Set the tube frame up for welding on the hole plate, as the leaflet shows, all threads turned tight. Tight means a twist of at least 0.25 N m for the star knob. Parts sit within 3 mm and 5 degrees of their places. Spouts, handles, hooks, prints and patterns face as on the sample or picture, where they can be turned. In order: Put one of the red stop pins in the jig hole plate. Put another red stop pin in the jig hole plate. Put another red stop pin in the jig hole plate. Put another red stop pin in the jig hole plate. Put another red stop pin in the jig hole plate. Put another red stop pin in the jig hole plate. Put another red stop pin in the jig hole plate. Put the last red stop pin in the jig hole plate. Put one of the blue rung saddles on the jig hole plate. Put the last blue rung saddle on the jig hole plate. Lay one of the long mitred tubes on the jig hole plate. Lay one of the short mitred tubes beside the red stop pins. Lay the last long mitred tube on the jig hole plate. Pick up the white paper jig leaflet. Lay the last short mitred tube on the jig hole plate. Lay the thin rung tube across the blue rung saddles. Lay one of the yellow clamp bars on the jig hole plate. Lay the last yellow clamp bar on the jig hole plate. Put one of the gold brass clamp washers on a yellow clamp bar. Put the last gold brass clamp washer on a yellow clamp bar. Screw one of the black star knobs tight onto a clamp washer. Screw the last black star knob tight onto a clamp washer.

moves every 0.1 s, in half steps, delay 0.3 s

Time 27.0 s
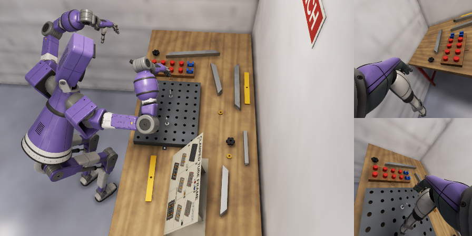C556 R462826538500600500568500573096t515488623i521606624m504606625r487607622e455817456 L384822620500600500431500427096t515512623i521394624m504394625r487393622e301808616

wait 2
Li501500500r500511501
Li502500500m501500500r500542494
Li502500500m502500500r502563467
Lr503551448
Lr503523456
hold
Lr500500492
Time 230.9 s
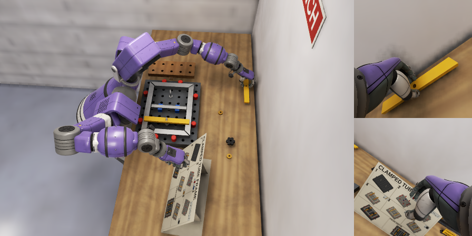C556 R490803398499600500600501492040t515519624i524575626m507575626r490541566e392749393 L592872568507600500401507515024t515474624i523434625m506435626r490460559e494808592

L382456501498550500500r500499499e415476576
L376462499498552502500e413482566
L376464501498554502500e414480556
L378466501498554502500t502472490r500499499e417480546
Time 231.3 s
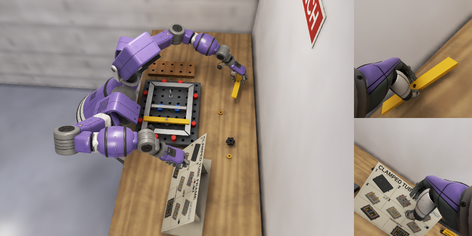C556 R490803398499600500600501492040t515519624i524575626m507575626r490541566e392749393 L571863569507600498410508543024t515474625i523434625m506435626r490458557e479802608

L380464501498554502500e421480538
L374466499500556502500e424478532
L374470499498556502500
L376474499498554502500
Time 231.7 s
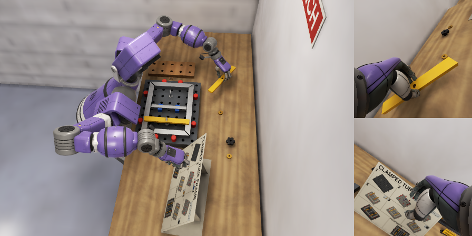C556 R490803398499600500600501492040t515519624i524575626m507575626r490541566e392749393 L546857569506600495432507573024t515474625i523434625m506435626r490457556e462798618

L374478501498554502500
L376478501498554502500
L382480501498552502500
L390480500500548502500
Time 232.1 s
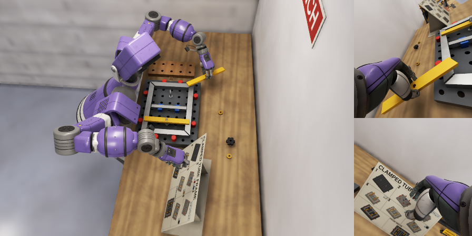C556 R490803398499600500600501492040t515519624i524575626m507575626r490541566e392749393 L521852569504600494464507593024t515474624i523434625m506435626r490457556e446794623

L406482499500542502500
L428486499498532502500
L452490499498522502500e480502499
L470492500500514502500
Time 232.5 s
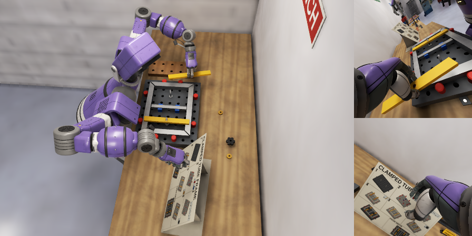C556 R490803398499600500600501492040t515519624i524575626m507575626r490541566e392749393 L498849569501600493496507600024t515474624i523434625m506435626r490457556e434789624

L486494501
hold
hold
hold
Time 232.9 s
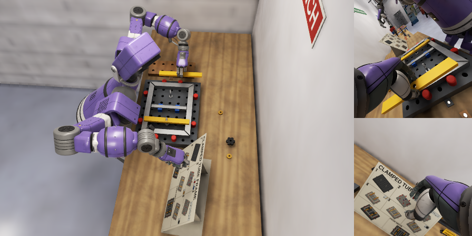C556 R490803398499600500600501492040t515519624i524575626m507575626r490541566e392749394 L491848569500600493507507599024t515474624i523434625m506435626r490457556e430789624

hold
B498496500
B494488501
B491480501
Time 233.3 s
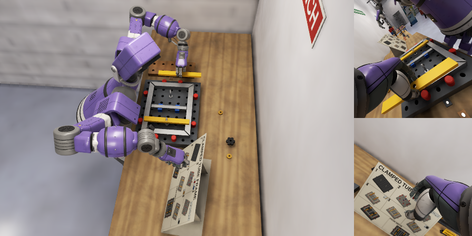C556 R490803398499600500600501492040t515519624i524575626m507575626r490541566e392749394 L491848569500600493507507599024t515474624i523434625m506435626r490457556e430789624

L496492494500500500500 B488473501
B486469502
Lt501472490 B485467502
L500496500 B484467502
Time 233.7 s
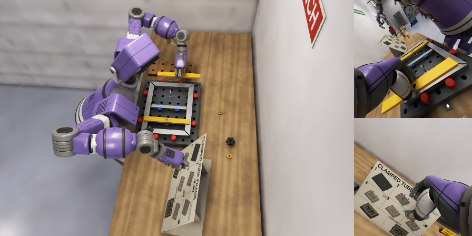C556 R487803391499600500600501492040t515519624i524575626m507575626r490541566e388749387 L487848562499600492507508599024t515474624i523434625m506435626r490457556e426789617

B486470502
B488475502
B492481501
B495489500
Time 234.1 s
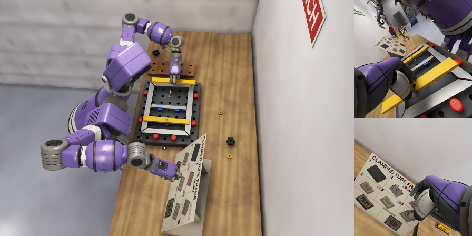C556 R481803380499600500600501492040t515519624i524575626m507575626r490541566e382749374 L480848551499600493507508599024t514474624i523435625m506434626r490457556e418789605

hold
hold
hold
hold
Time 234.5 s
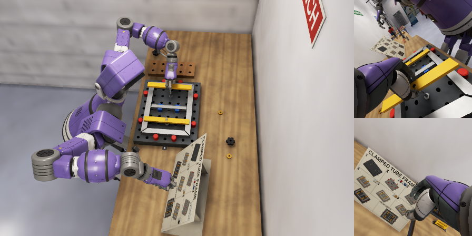C556 R477803373499600500600501493040t515519624i524575626m507575626r490541566e379749368 L476848545500600493506507600024t514474624i523435625m506434626r490457556e415789600

hold
L500500498
L500506500
L500514500
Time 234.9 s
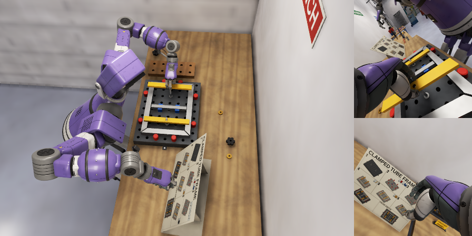C556 R477803374499600500600501493040t515519624i524575626m507575626r490541566e379749369 L477848545499600492506508600024t514474624i523435625m506434626r490457556e415789600

L500518498
L500516498502500500500
L500510498
hold
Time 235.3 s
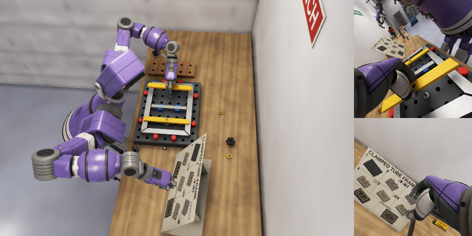C556 R477803374499600500600501493040t515519624i524575626m507575626r490541566e379749369 L477851545499600492506508600024t514474624i523435625m506434626r490457556e416790600

L500498500
L500496500
Lt503472490
L500496500500500498500
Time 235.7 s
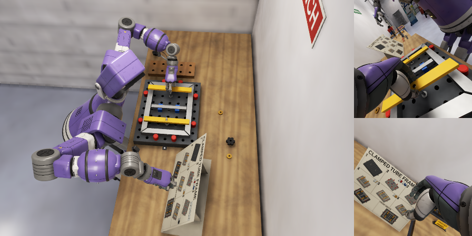C556 R477803374499600500600501493040t515519624i524575626m507575626r490541566e379749369 L477853545499600493506507600024t514474624i523435625m506434626r490457556e417790600

L502498498500500496500
L502500498500500494500
L502502498
L500506500
L500508500
